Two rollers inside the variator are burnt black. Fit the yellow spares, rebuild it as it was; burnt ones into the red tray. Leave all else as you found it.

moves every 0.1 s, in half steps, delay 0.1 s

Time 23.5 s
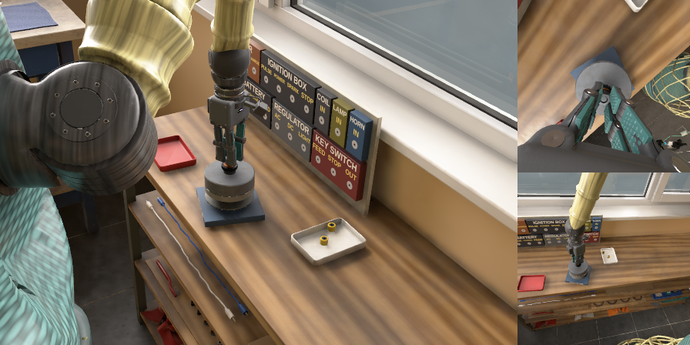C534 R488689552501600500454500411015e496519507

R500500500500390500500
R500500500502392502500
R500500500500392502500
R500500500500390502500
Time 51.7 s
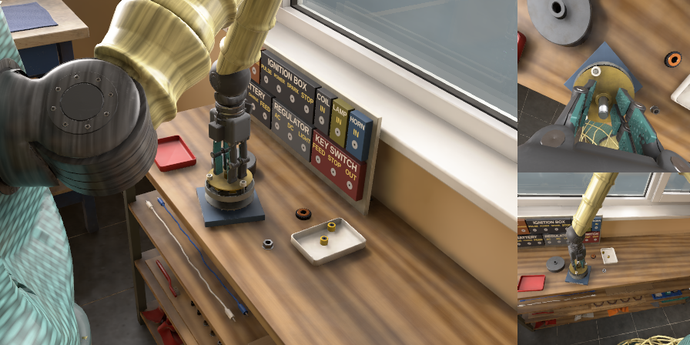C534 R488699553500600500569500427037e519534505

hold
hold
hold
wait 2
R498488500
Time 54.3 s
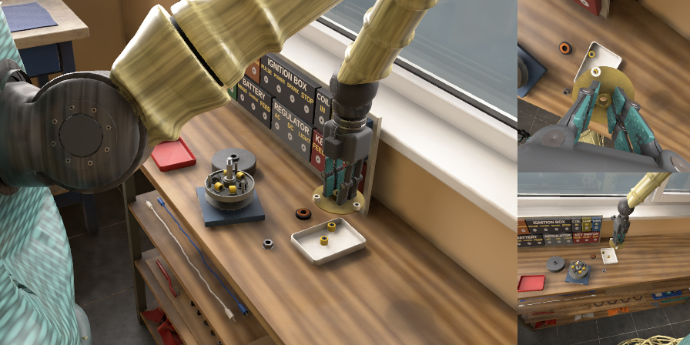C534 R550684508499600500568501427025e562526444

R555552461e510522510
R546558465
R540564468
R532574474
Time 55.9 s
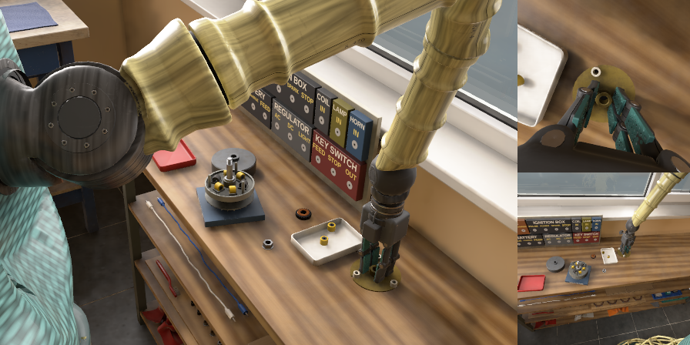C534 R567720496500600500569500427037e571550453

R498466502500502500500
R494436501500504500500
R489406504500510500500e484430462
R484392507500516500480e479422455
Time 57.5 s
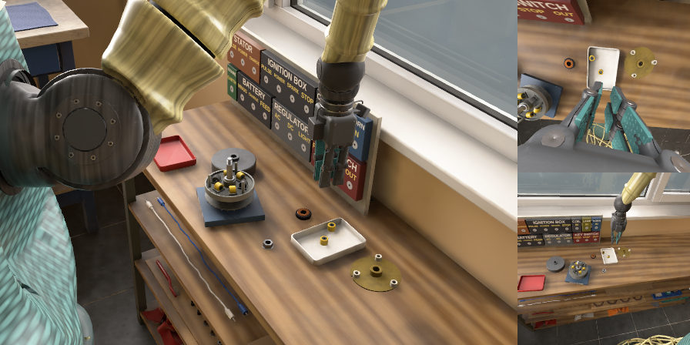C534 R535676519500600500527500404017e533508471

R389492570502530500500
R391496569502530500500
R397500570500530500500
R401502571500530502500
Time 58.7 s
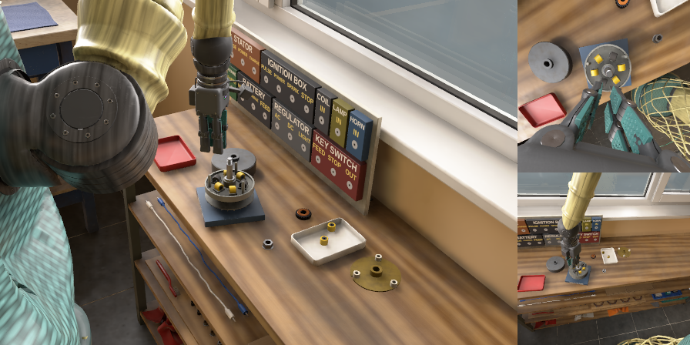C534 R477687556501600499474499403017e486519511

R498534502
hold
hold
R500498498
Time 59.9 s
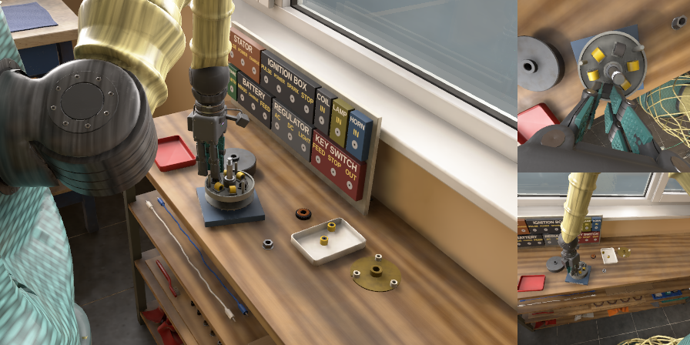C534 R477702556500600500471500404017e484530518

hold
hold
R498498498500500500496
hold
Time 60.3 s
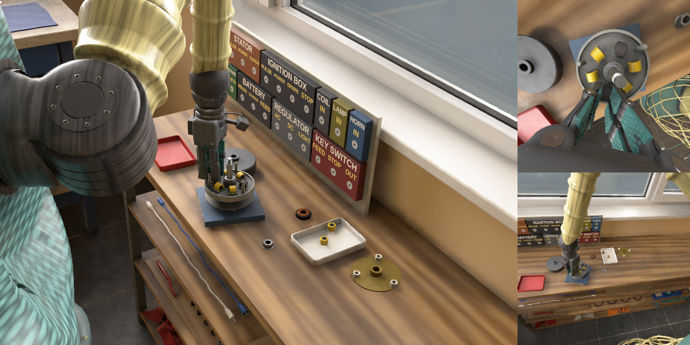C534 R477703556500600500471500404017e484530518

R500500500
hold
hold
hold
R500488500
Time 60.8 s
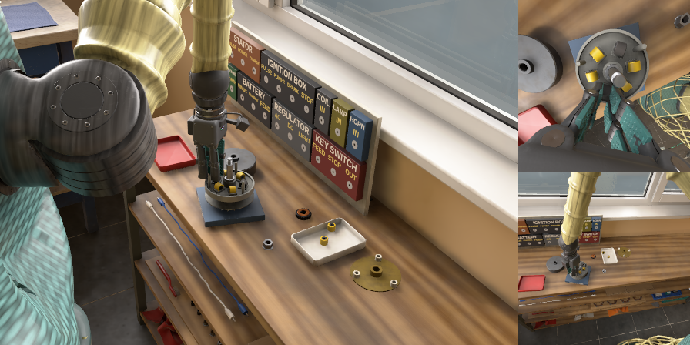C534 R477703556500600500471500404014e484530518

R500474500
R498454500
R495438503500502500500
R486440517500508500500
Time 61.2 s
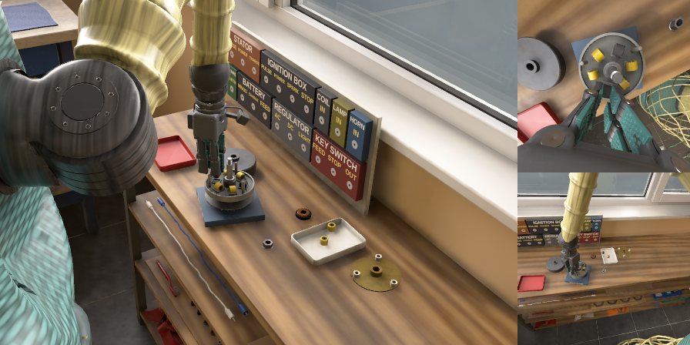C534 R477695556500600500471500404014e485523514

R473454539500516500500
R455470568500526500500
R439484591498534500500
R436496599498540500500
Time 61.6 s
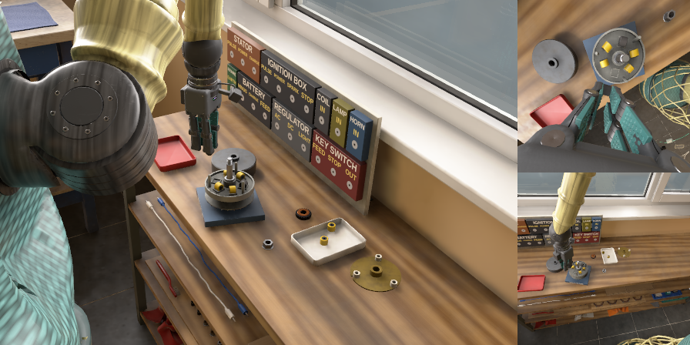C534 R470686567500600500457500410014e477521515

R436506597500542500500
R442518588502540500500
R448528579502538500500
R457540566502534500500
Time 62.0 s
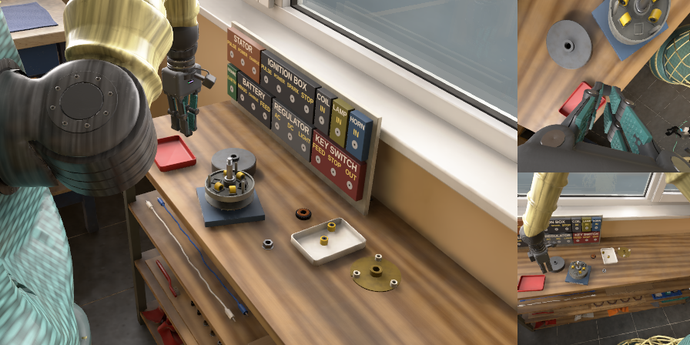C534 R456689587500600499431500427014e463532523

R465550556502530500500
R475560542502526500500
R481568531502524500500
R490568518502520500500
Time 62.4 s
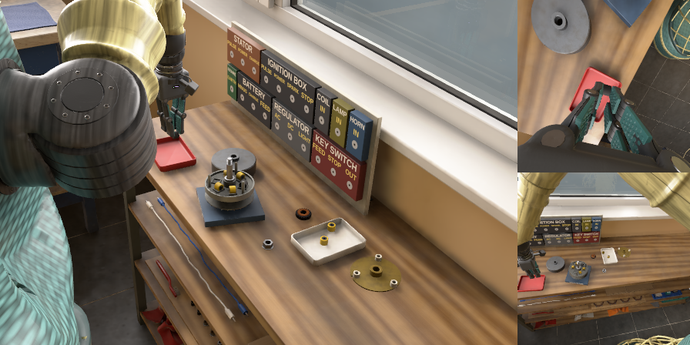C534 R449699598500600499418500442014e457543528

R496560507502514500500
R500536502502508500500
hold
hold
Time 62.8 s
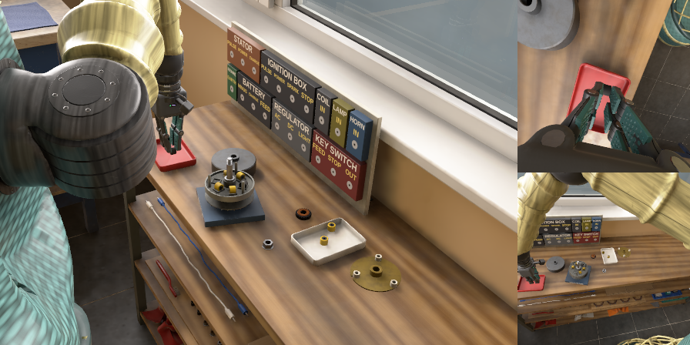C534 R447711600500600499412499452014e454554532

hold
R499518494
R498536491
R497536493
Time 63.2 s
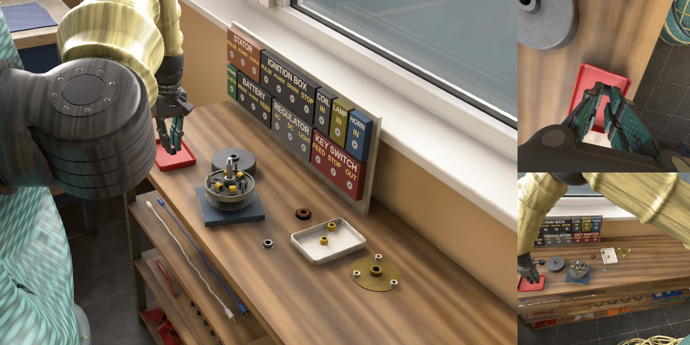C534 R447714599500600500412500452014e454557532

R498524498
R500510498
hold
hold
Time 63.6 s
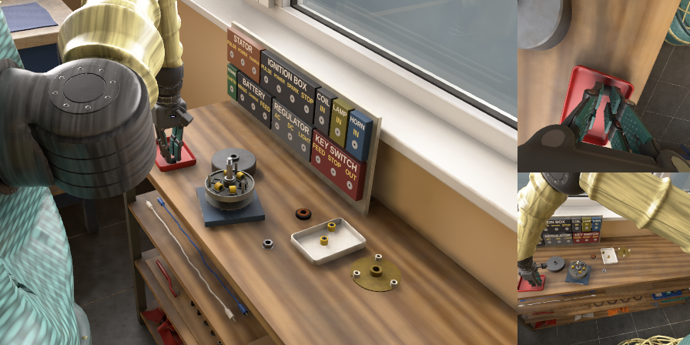C534 R447718599500600500412500452014e454559533

hold
R500500500500500498508
hold
R500498500500500500500
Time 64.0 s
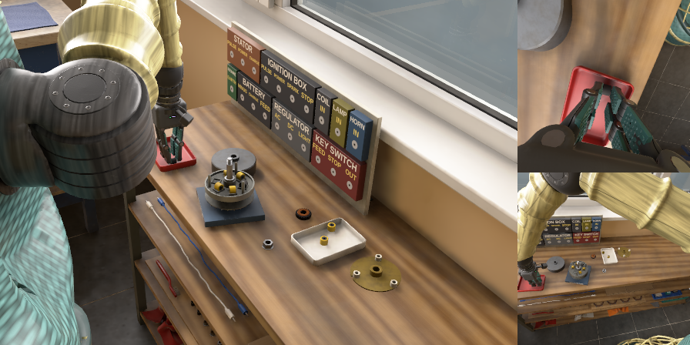C534 R447718599500600500412500452022e453559533

R500492500500502500500
R500466500500508500500
R498434498500518500500
R503400497500536500500
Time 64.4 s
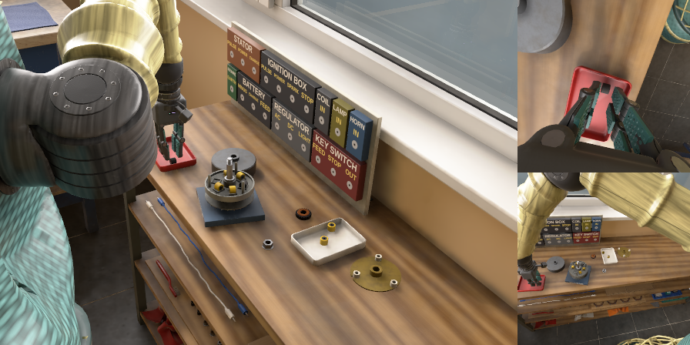C534 R447711599500600500409500458022e452553531

R506384491500552500495e471408465
R511384486498560502500e468408460
R517396479498562502500e472416459
R526414475498560500500e479428463
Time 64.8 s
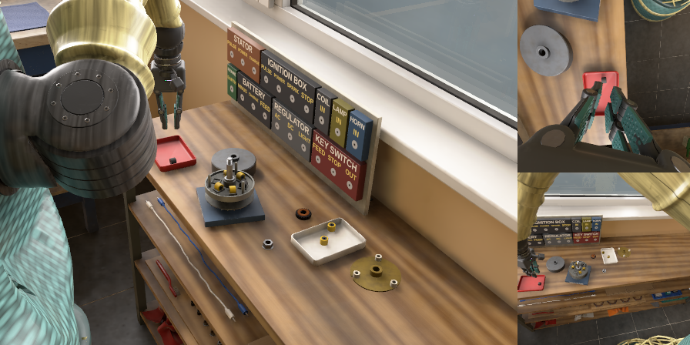C534 R450689597500600500400500494017e448537525

R533434468498556500500e485440466
R541456460498552500500
R547474451498554500500
R562488438498564500500
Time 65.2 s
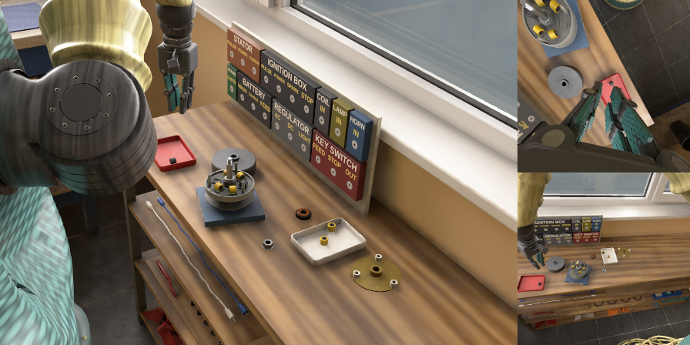C534 R458677589500600500407500536017e445524518

R578496425498576500500
R586500416500584502500
R589500411500588500500
R591500411498586500500
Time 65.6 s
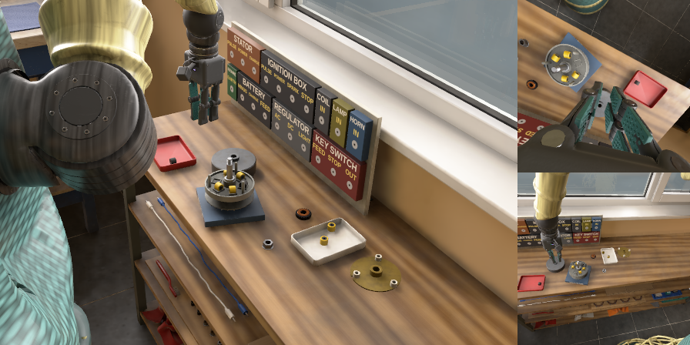C534 R478676570500600501450499587017e449515513

R586502414498580500500
R575510426498566500500
R562520440498554500500
R546542457498546500500
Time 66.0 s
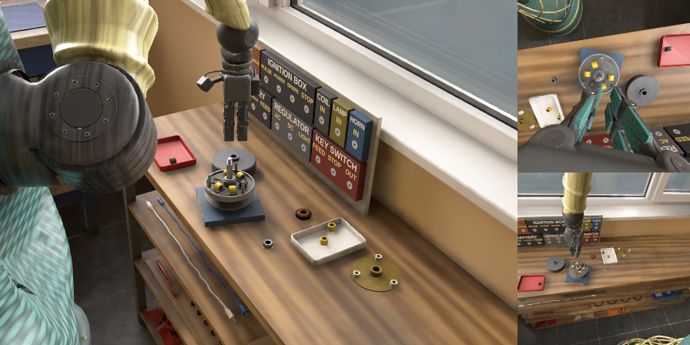C534 R495678554500600500500500600017e458513511

R531564470498542500500
R518572483498534500500e519554535
R508562493500526498500
R501534496500514498500
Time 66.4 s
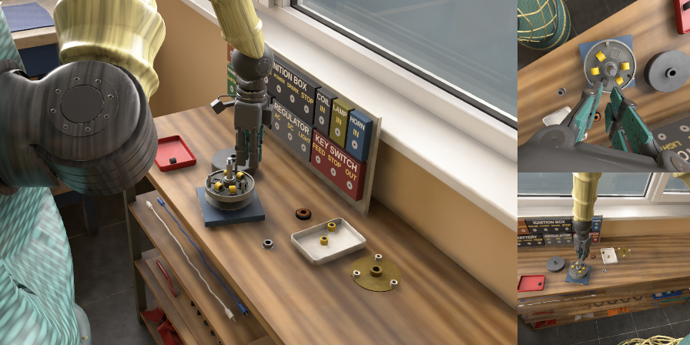C534 R500692549500600500526500596017e463524518

hold
R498498498
R500500500500500500500
R500504500
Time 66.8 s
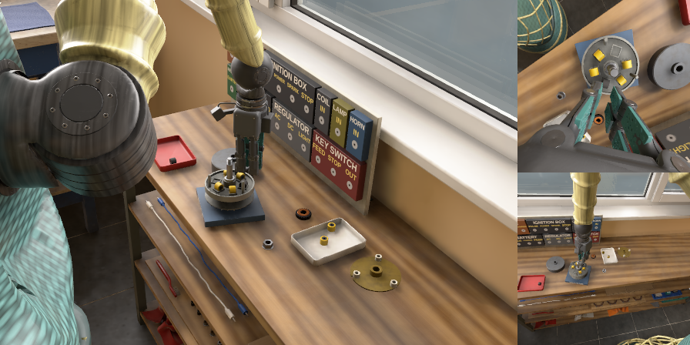C534 R500693549500600500528500596017e463525518

R500516498
R499530496
R498532498
R500526500
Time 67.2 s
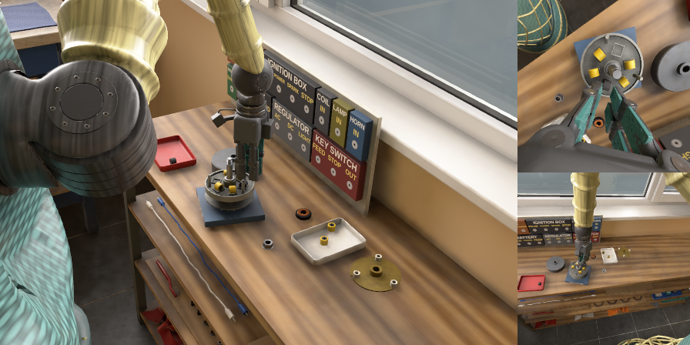C534 R500698548500600500528500596017e466528520

R500524500
R498522500
R500512500
R500504500
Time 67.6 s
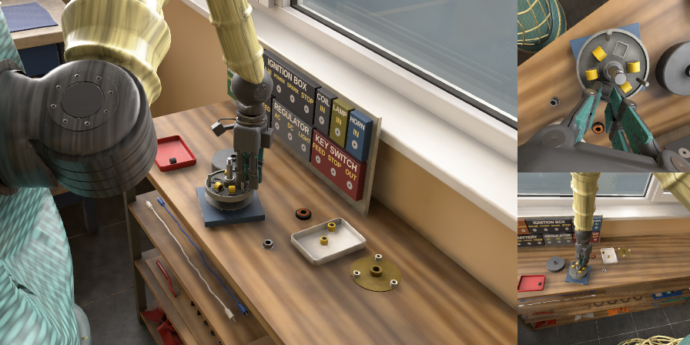C534 R500703549500600500528500596017e468532522

hold
R498498500500502500495
hold
hold
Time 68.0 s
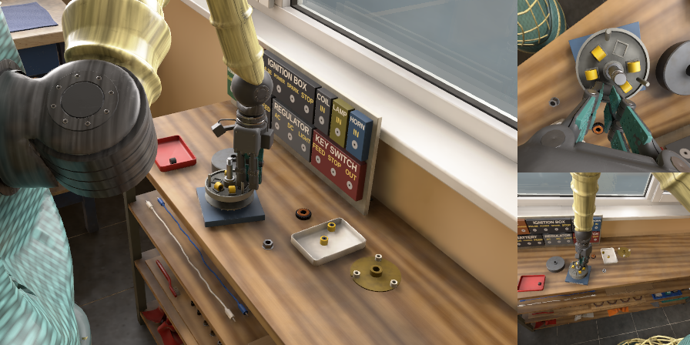C534 R499703549500600500529500596014e468532522

hold
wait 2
R500490500
R500476500
R498452500500498500500
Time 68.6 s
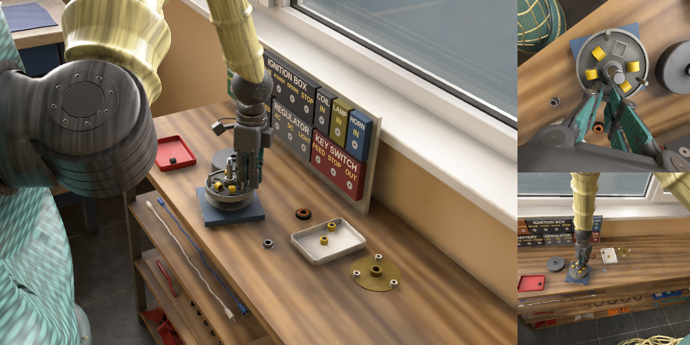C534 R500700549500600500529500596014e467530521

R498434502500494500500
R490426506500484500500
R482428517500476500500
R470440533500470500500
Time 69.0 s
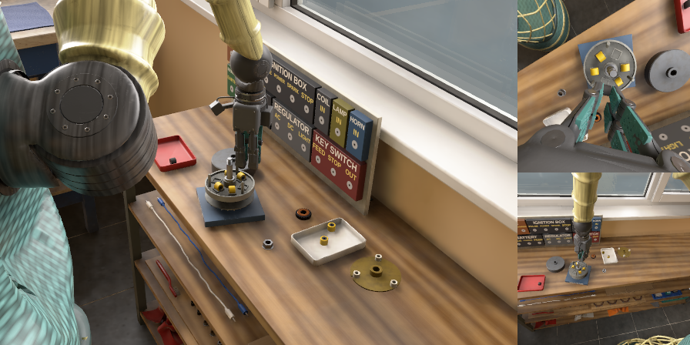C534 R498685550500600500519500598014e460519515

R459456546500464500500
R446472562500454500500
R433484576500446500500
R423492584500438500500
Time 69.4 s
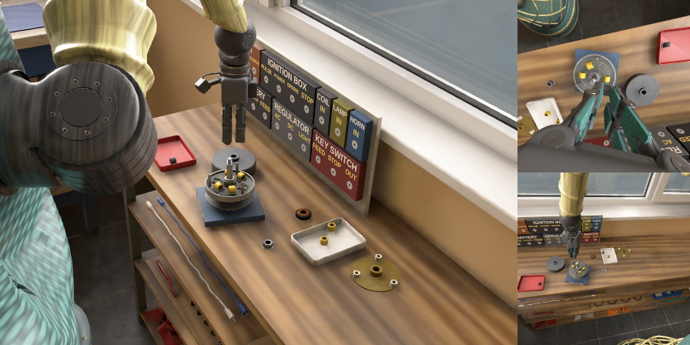C534 R486678563500600500485500599014e450517514

R422496588500432500500
R421500589502428500500e470526516
R421500589502428500500e476530517
R425500582502430500500
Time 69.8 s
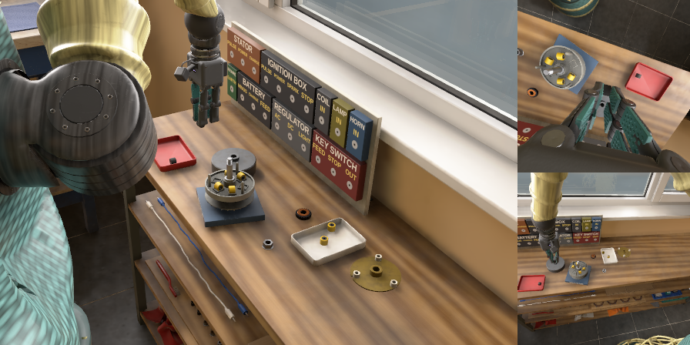C534 R469678583500600499436501577014e443523517

R433506576502436500500
R441514567502444500500
R449524558502450500500
R454534552502454500500
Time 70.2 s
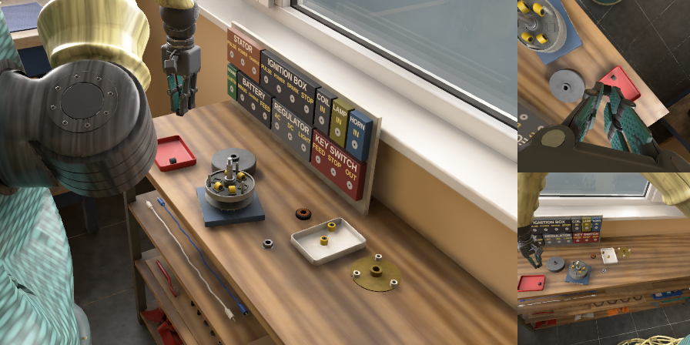C534 R455681598500600499409501542014e441531521

R460544545502458500500
R468556536502460500500
R475568531502460500500
R483580523500458500500
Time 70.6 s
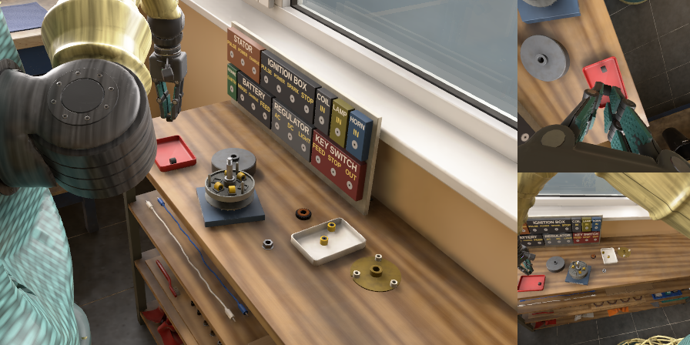C534 R447693607501600500401501511014e443544528

R486586515500460500500
R492578509502470500500
R498560502502480500500
R500532498502488500500
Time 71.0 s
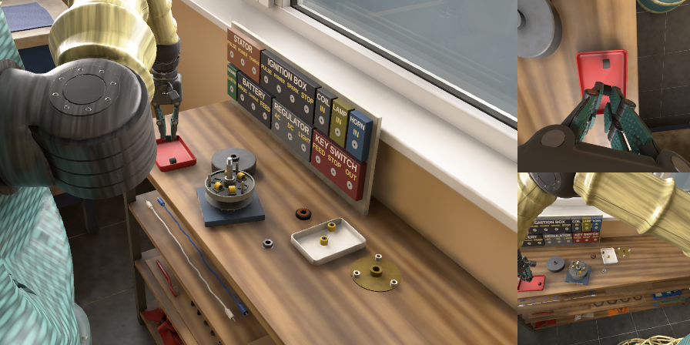C534 R445710609500600499401500487014e445559533

R500510500
hold
hold
R498518502
R497536505
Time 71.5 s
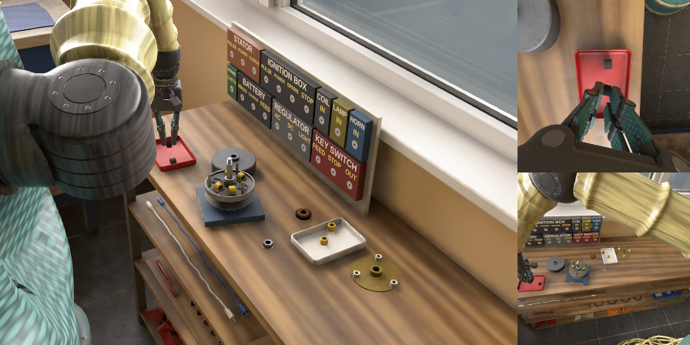C534 R445711609500600500401500485014e446561533

R499538504
R500526502
hold
hold
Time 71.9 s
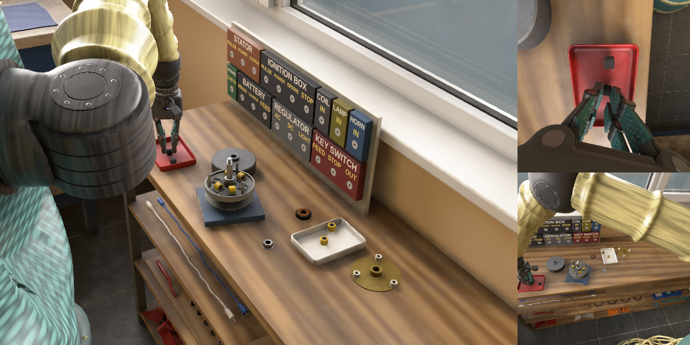C534 R445718610500600500401500485014e446566534

R500502500
hold
R500500500500500500508
hold
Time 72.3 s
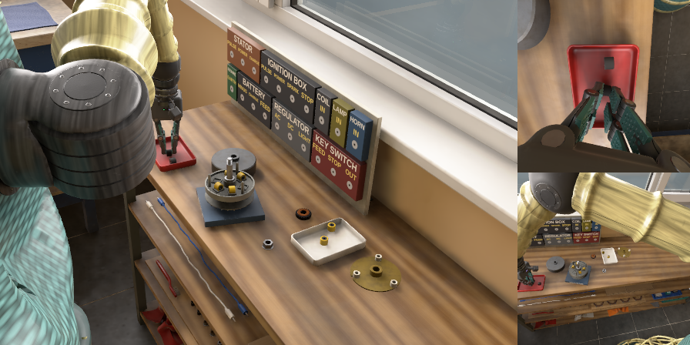C534 R444718610500600500401500485014e446566534

R500498500
hold
R500480500500502500500
R500454498500504500500
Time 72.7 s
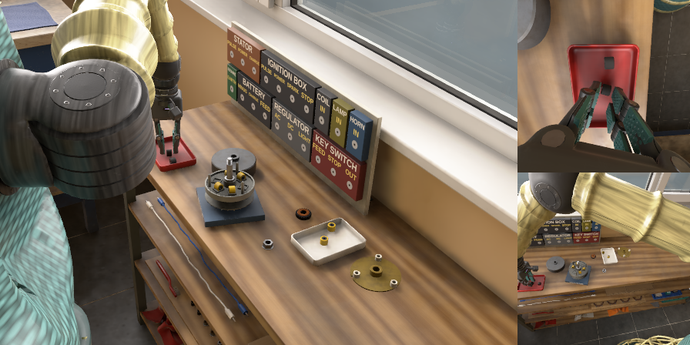C534 R445717610500600500401500486022e446565534

R501424496500508500500
R506406491500514500500
R511400486500516500512
R518408481500518502500e498418471
